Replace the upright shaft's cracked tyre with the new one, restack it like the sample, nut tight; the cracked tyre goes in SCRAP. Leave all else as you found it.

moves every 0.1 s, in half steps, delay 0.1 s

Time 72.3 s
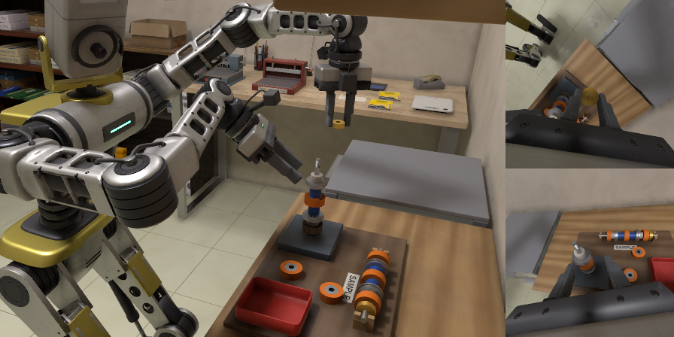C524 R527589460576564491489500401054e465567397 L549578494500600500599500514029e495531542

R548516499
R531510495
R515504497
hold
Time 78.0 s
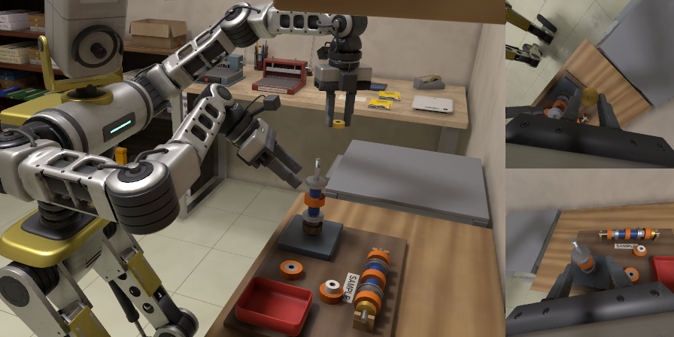C524 R527592460576564491489500401058e466570397 L549578494500600500599500514029e495531542

R547514498
R531508495
R515504497
hold
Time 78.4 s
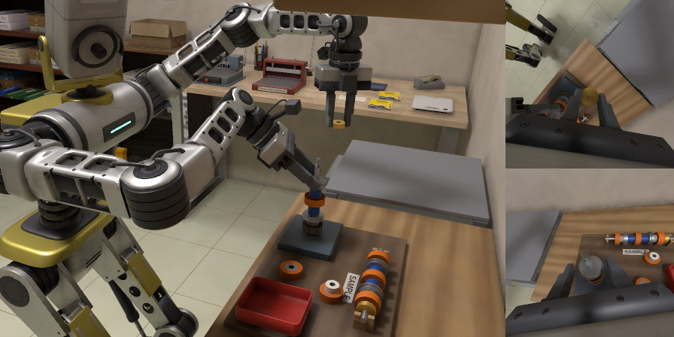C524 R536595460576564491489500401058e467572399 L549578494500600500599500514029e495531542

hold
hold
R500500500
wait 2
R500500500500500500460
R500500500500500500460
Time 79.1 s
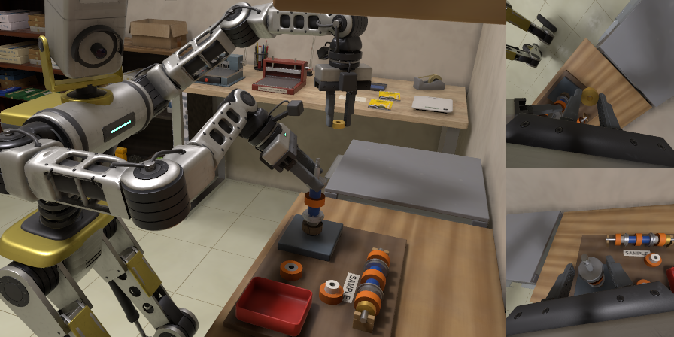C524 R536595460576564491489500401050e467572399 L549578494500600500599500514029e495531542

R500500500500500500460
R500500500500500500490
R500496500500500500490
R500486500500500500490
R500470500
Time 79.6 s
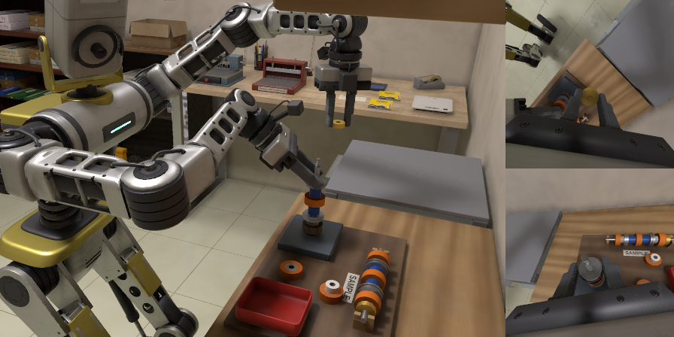C524 R536594460576564491489500401044e467571399 L549578494500600500599500514029e495531542

R500452500
R499436502
R499428502
R501438480
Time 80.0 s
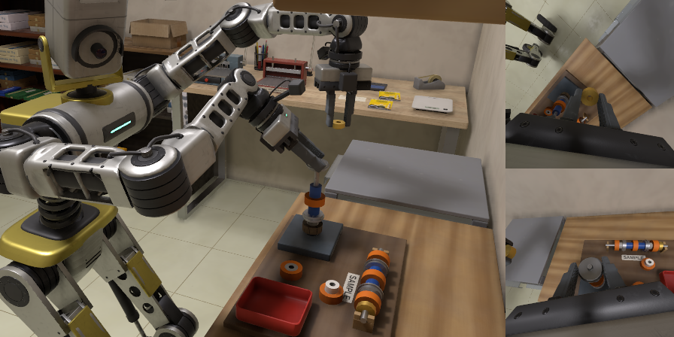C524 R536582460576564491489500401044e467565401 L549578494500600500599500514029e495531542

R504464446
R507494419
R505522412
R505542415
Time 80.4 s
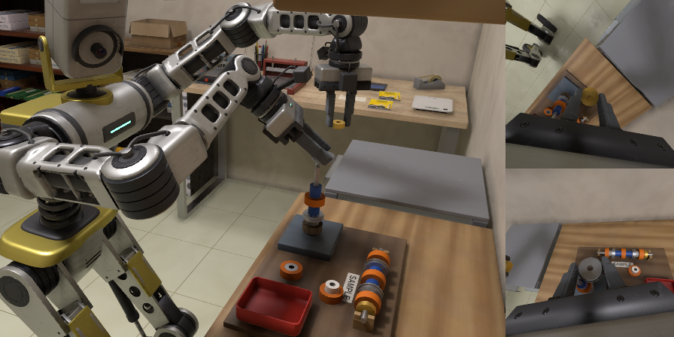C524 R537579445576564492489500401044e461566390 L549578494500600500599500514029e495531542

R505554420
R505562427
R504570434e461538456
R505576439e460534460
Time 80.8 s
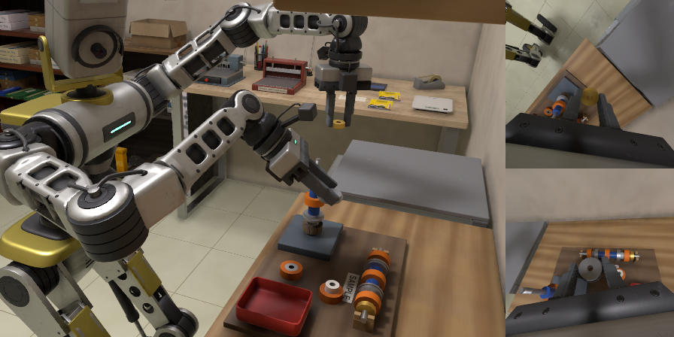C524 R538592429576564492489500401044e452575379 L549577494500600500599500514029e495531542

R504578443
R503578447
R502578452
R501572462
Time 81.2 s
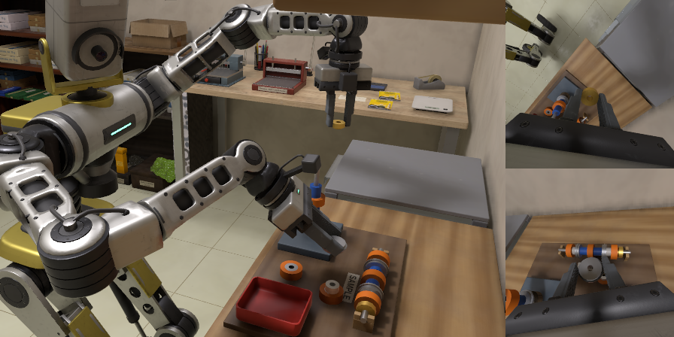C524 R539610417576564492489500401044e444583373 L549577494500600500599500514029e495532541

R501560477
R499542492
R498526496
R498514499
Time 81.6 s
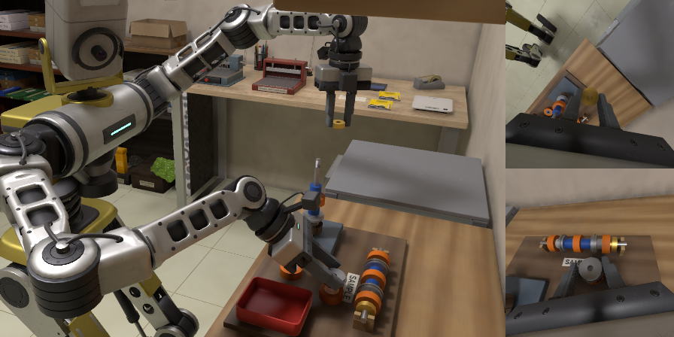C524 R539620414576564492489500401044e442588372 L549578494500600500599500514029e495532541

hold
hold
hold
R500500500500500500514
hold
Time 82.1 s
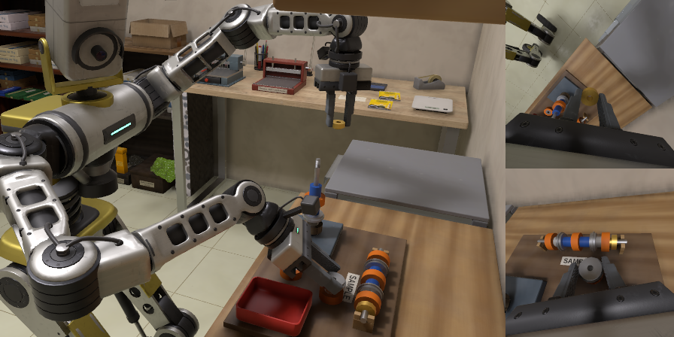C524 R539621414576564491489500401045e442588372 L549578494500600500599500514029e495532541

hold
R500500500
R497492500
R490480502
R483464517
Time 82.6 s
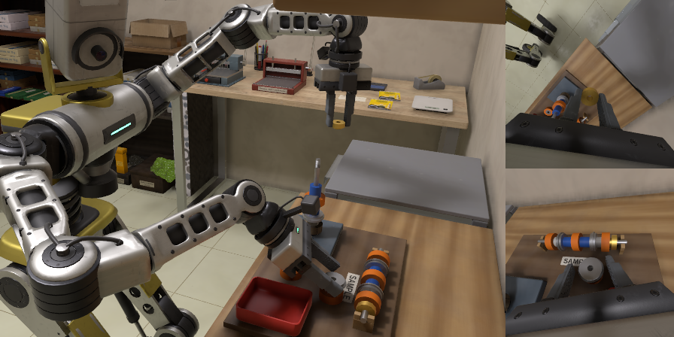C524 R538619414576564491489500401058e442588372 L549578494500600500599500514029e495532541

R475450544
R470448572e527470515
R468456586e542476531
R469462594e551482542
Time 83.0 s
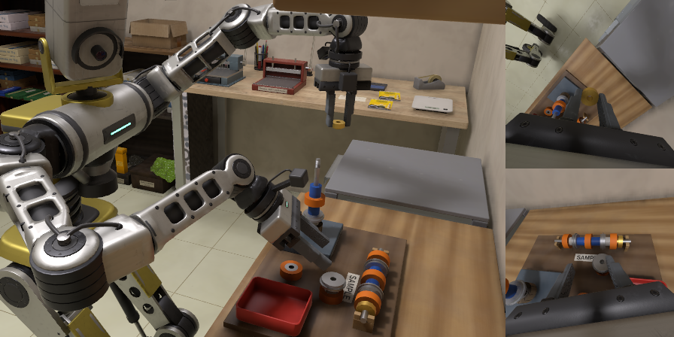C524 R533609425576564492489500401058e447583375 L549577494500600500599500514029e495531542

R470464599e555484547
R470462599e555478553
R472462597e556474561
R485470590
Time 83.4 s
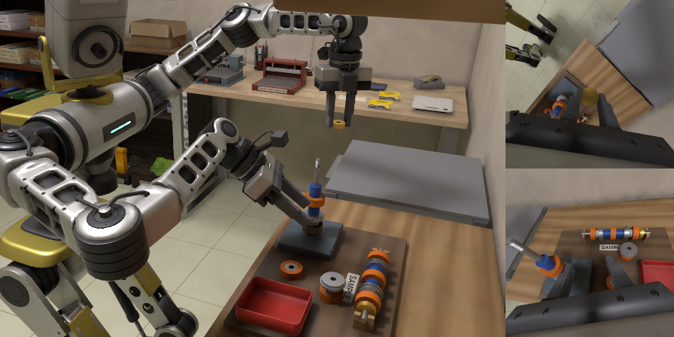C524 R526601446576564491489500401058e459578387 L549577494500600500599500514029e495531542

R510482577
R535496551 L500498500
R554510520
R551514499
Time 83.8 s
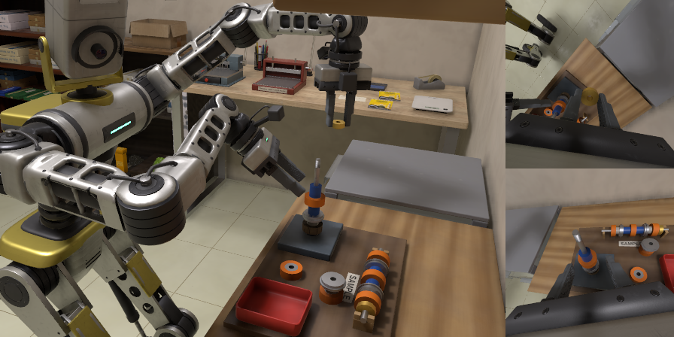C524 R530598461576564491489500401058e466576398 L549578495500600500599500514029e495531542

R534512495
R515506497
R506502500
hold
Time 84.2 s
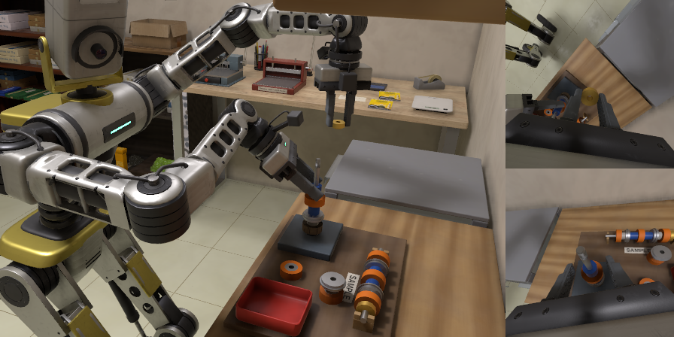C524 R536600460576564491489500401058e467577399 L549578494500600500599500514029e495531542

hold
hold
hold
R501500498500500500460
R500500500500500500460
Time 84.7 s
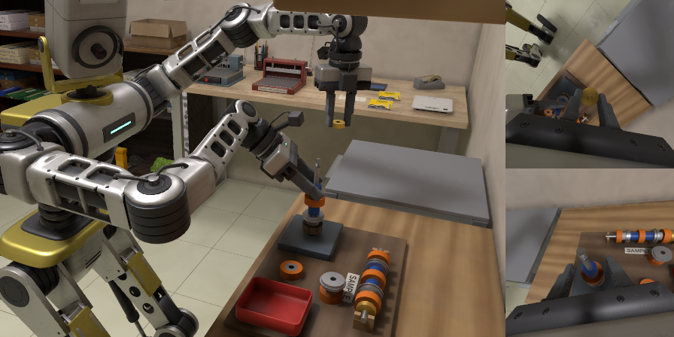C524 R537600460576564491489500401041e467577399 L549578494500600500599500514029e495531542

R500500500500500500460
hold
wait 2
R500492500
R500480500
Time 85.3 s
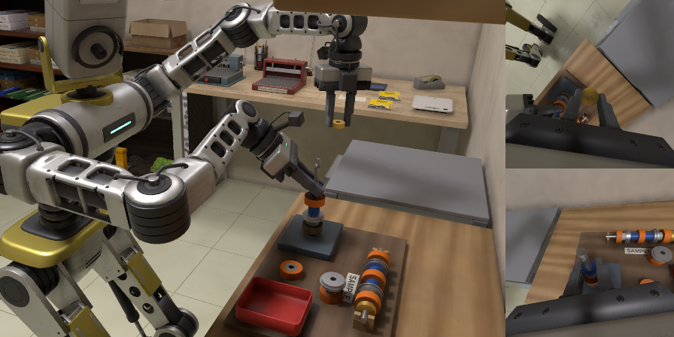C524 R537600460576564491489500401022e467577399 L549578494500600500599500514029e495531542

R500458500
R500432500
R499414502
R499408502
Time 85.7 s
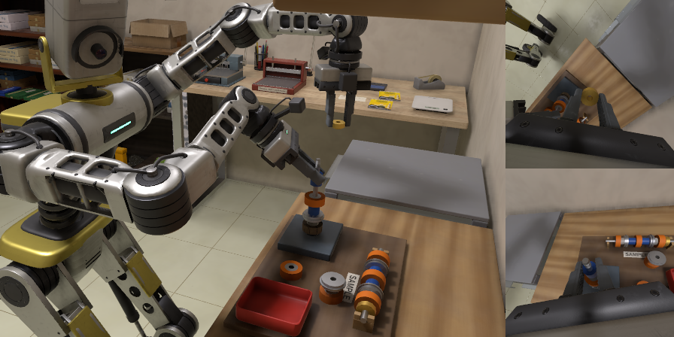C524 R537589460576564492489500401022e467570401 L549578494500600500599500514029e495531542

R500426479
R504460437
R507500409
R507530400
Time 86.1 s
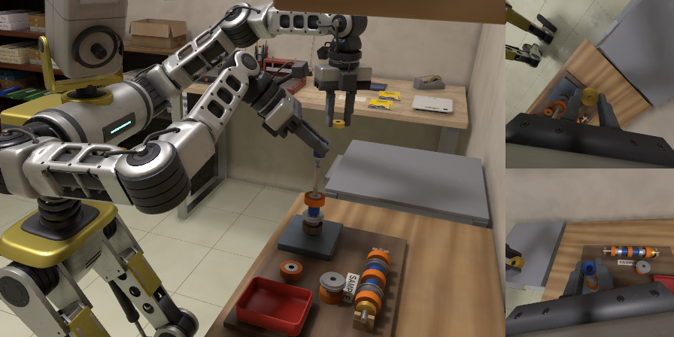C524 R537576451576564491489500401022e463567394 L549578495500600500599500514029e495531542

R507552406
R508564412
R505574417
R504580425
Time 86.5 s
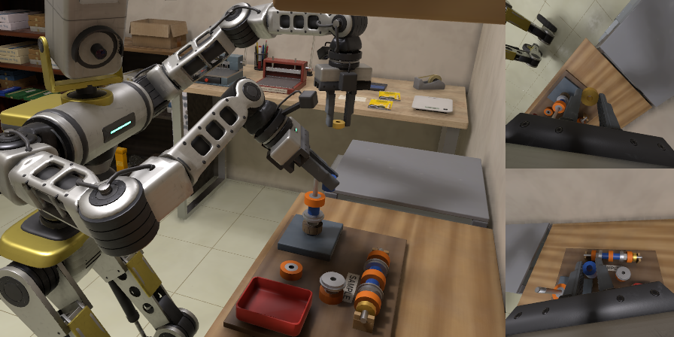C524 R539588431576564492489500401022e453577380 L549578494500600500599500514029e495531542

R505584433e453538460
R504588437
R503582450
R501570469
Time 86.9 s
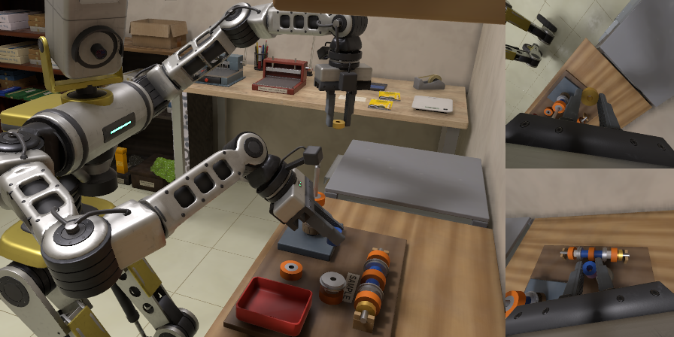C524 R539607416576564491489500401022e444585373 L549578494500600500599500514029e495531542

R500550484
R501532496
R500516500
hold
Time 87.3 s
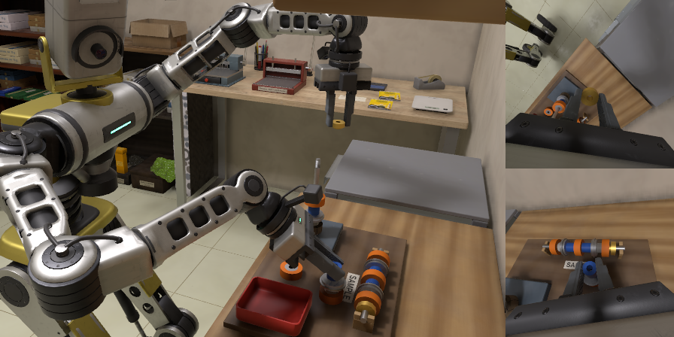C524 R540617413576564491489500401022e442589373 L549578494500600500599500514029e495531542

hold
hold
R500500500500500500532
hold
hold
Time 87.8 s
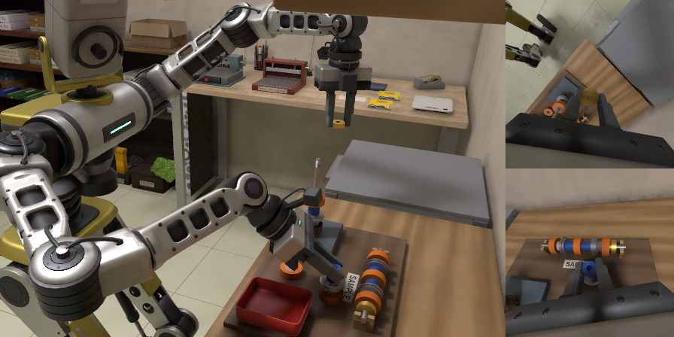C524 R540617414576564491489500401048e442589373 L549578494500600500599500514029e495531542

hold
R497492500
R494478500
R485460514
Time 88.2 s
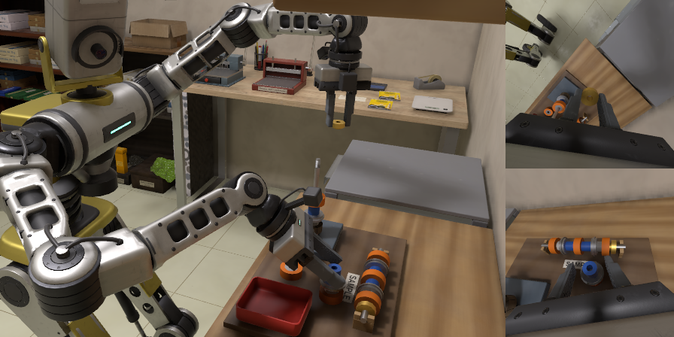C524 R539616414576564492489500401054e442588372 L549578494500600500599500514029e495531542

R473446535
R468448562
R467466585e539482528
R468482599e547486535
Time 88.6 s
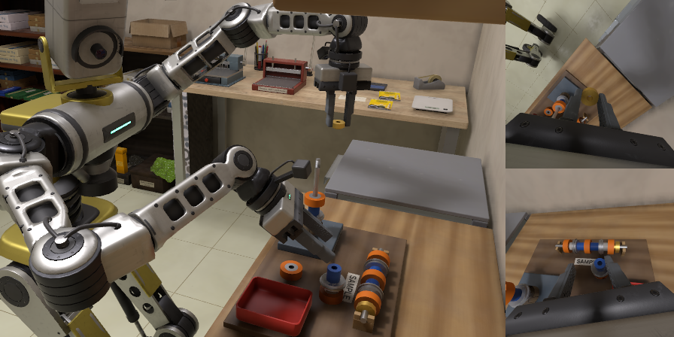C524 R533605423576564492489500401054e447584375 L549577494500600500599500514029e495531542

R468486602
R468486602
R466484600
R480492594
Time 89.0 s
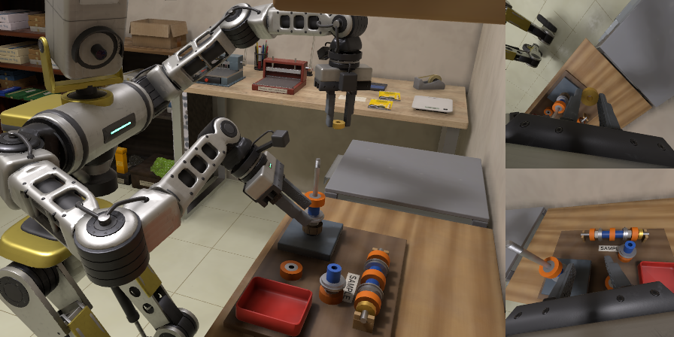C524 R526602446576564491489500401054e459582387 L549578494500600500599500514029e495531541

R509500582
R535510554
R553516522
R550518501
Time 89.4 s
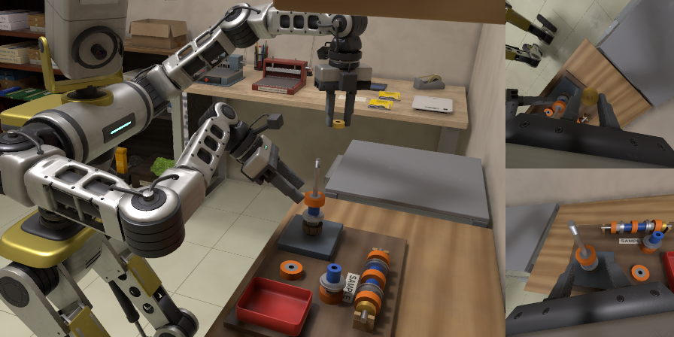C524 R530603460576564491489499401054e466582398 L549578495500600500599500514029e495531541

R534512495
R515504497
hold
R501500498
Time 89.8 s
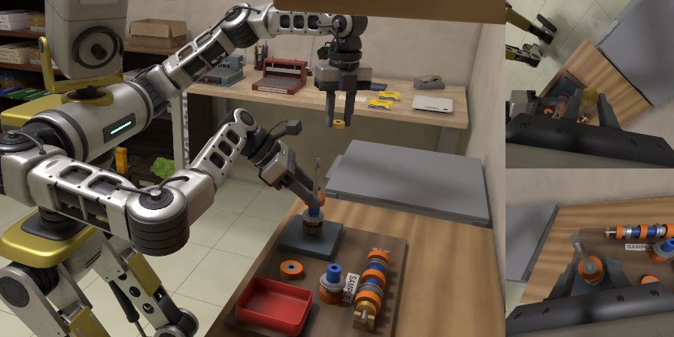C524 R536605460576564491489500401054e467583399 L549578494500600500599500514029e495531541

hold
hold
hold
R500500500500500500460
R500500500500500500460
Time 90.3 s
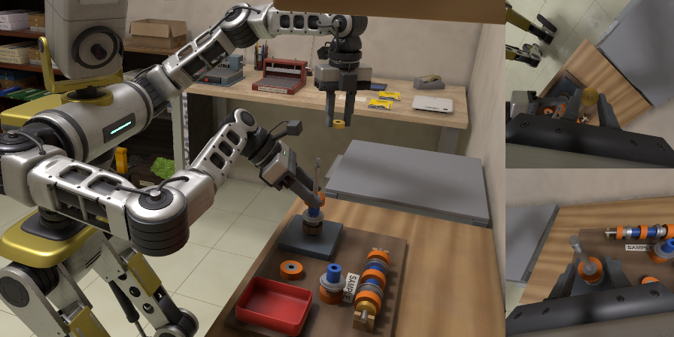C524 R536605460576564491489500401049e466583399 L549578494500600500599500514029e495531542

R500500500500500500460
hold
R499494502
R499484502
R500468500
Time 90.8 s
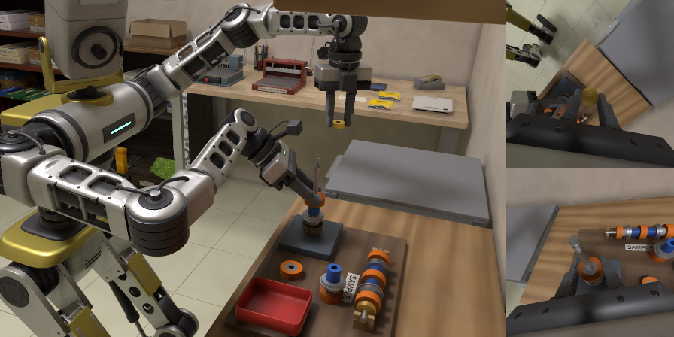C524 R536604460576564491489500401040e467582399 L549578494500600500599500514029e495531542

R500448500
R500432500
R500424500
R500420500
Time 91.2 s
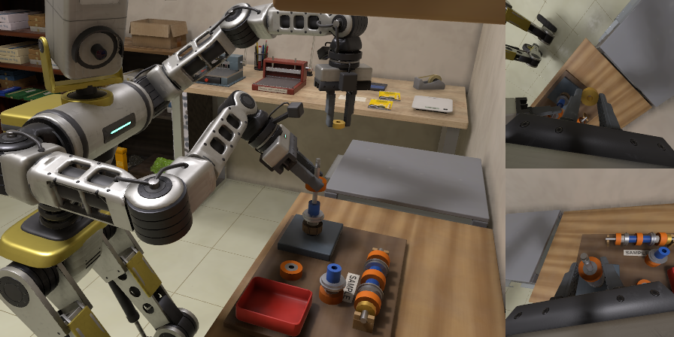C524 R536592460576564492489500401040e468575401 L549578494500600500599500514029e495531542

R500420500
R506434484
R521460452
R529494430
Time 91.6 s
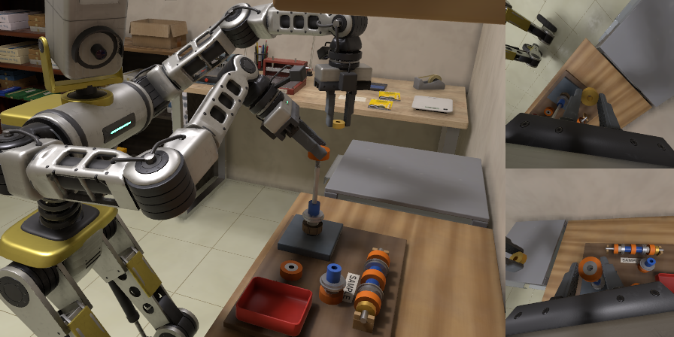C524 R537577457576564492489500401040e467568400 L549578495500600500599500514029e495531542

R531528424
R528554434
R522572447
R516584461
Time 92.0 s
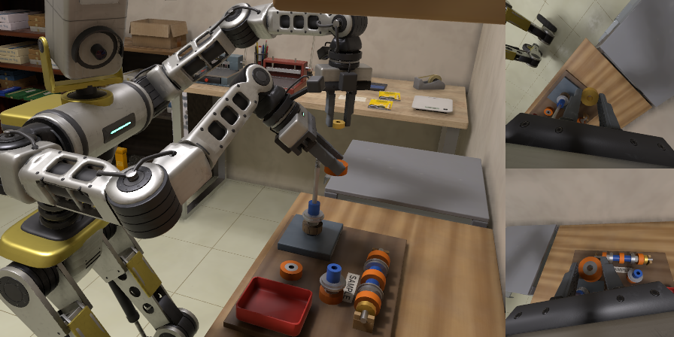C524 R543584442576564492489500401040e462575391 L549578494500600500599500514029e495531542

R513588469e480544475
R511590475e483542483
R508592478e483544486
R509592481e484544488
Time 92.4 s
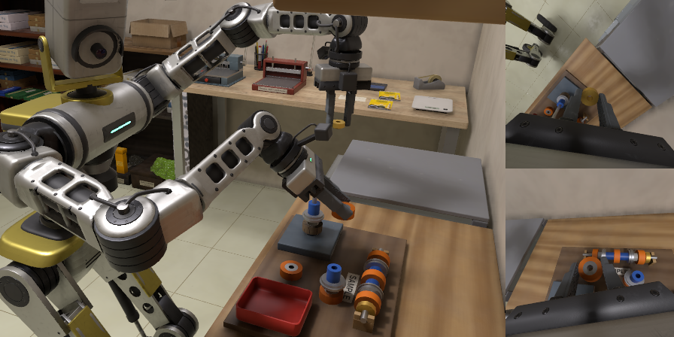C524 R546603436576564491489500401040e458585387 L549577494500600500599500514029e495531542

R507590482
R505578485
R502562491
R500542497
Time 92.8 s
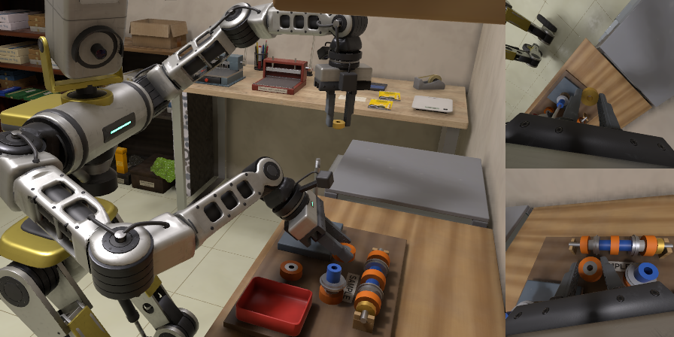C524 R547622432576564491489500401040e455594386 L549578494500600500599500514029e495531542

R500526500
R500514500
hold
hold
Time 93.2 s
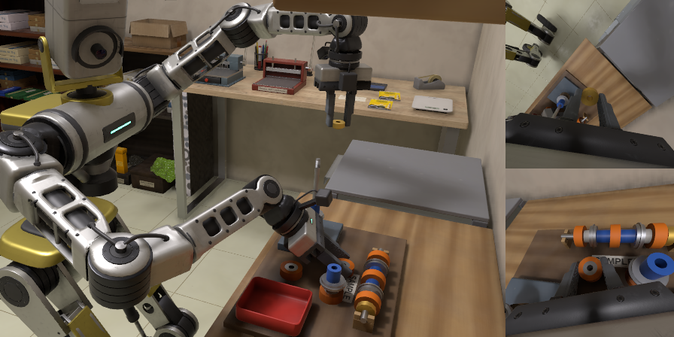C524 R548627432576564491489500401040e455596386 L549578494500600500599500514029e495531542

R500500500
hold
R500500500500500500514
hold
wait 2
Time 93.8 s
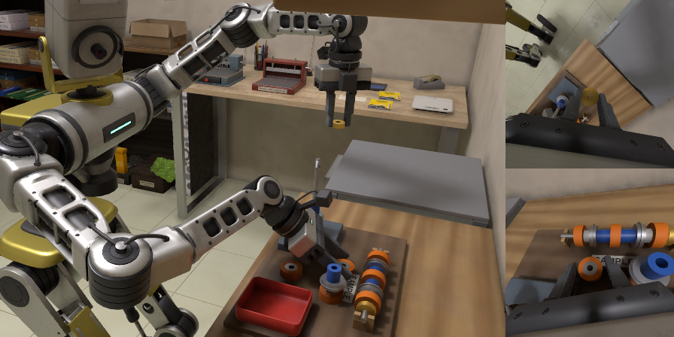C524 R548627432576564491489500401054e455596386 L549578494500600500599500514029e495531542

R497494500
R494484500
R482466506
R469448515
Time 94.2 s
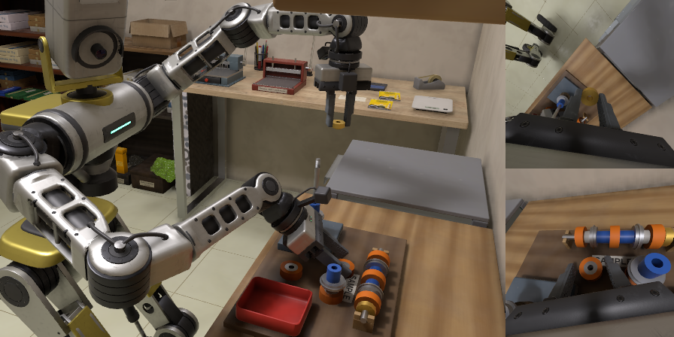C524 R546624433576564492489500401054e454594385 L549578494500600500599500514029e495531542

R455440527
R443444541
R439450553e512474505
R438456560
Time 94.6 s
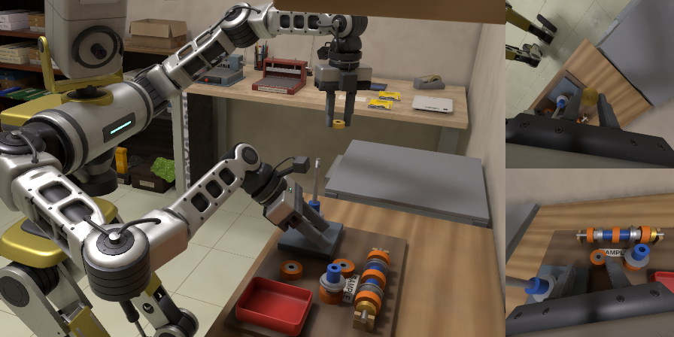C524 R534611441576564492489500401054e456589385 L549578494500600500599500514029e495531542

R443464567
R450474576
R476490571
R518510555
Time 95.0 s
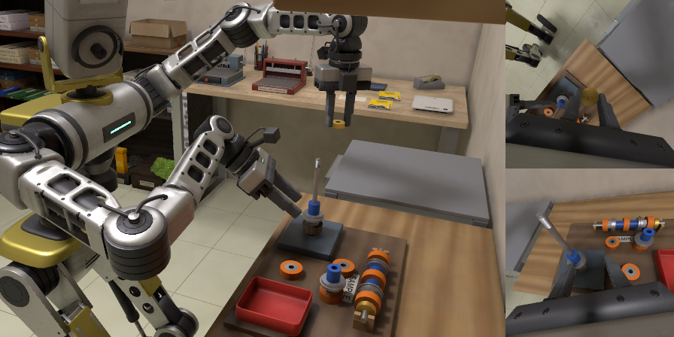C524 R524606456576564491489500401054e463587393 L549578495500600500599500514029e495531542

R546520532
R553522512
R545516499
R531510495
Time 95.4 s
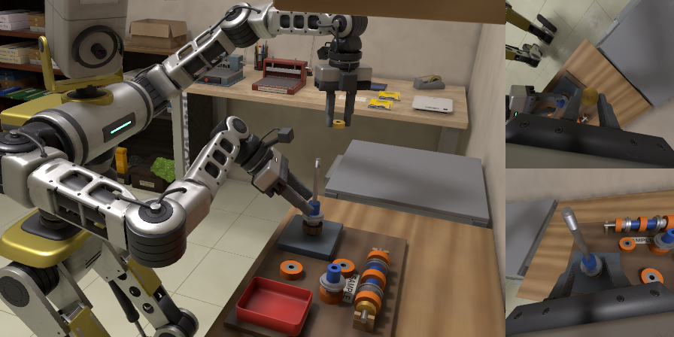C524 R534610460576564491489499401054e466588399 L549578494500600500599500514029e495531542

R515504497
hold
hold
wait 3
R500500500500500500460
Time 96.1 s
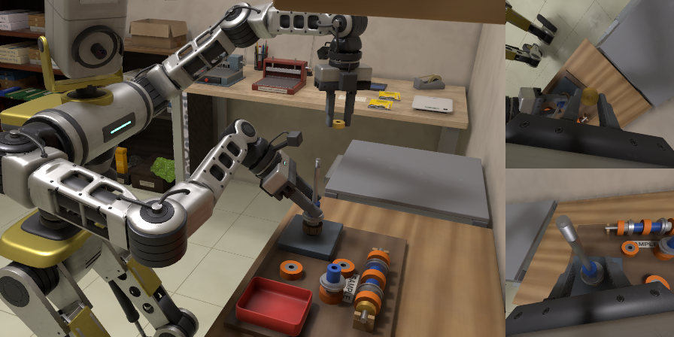C524 R536610460576564491489500401054e466588399 L549578494500600500599500514029e495531542

R500500500500500500460
R500500500500500500467
hold
R500492500
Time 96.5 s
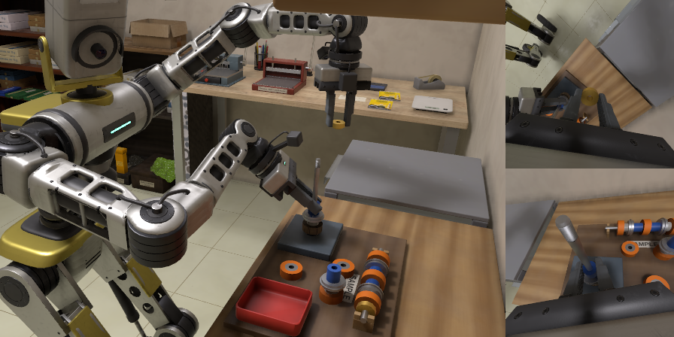C524 R536610460576564491489500401022e466588399 L549578494500600500599500514029e495531542

R500480500
R500458500
R500434500
R500416500
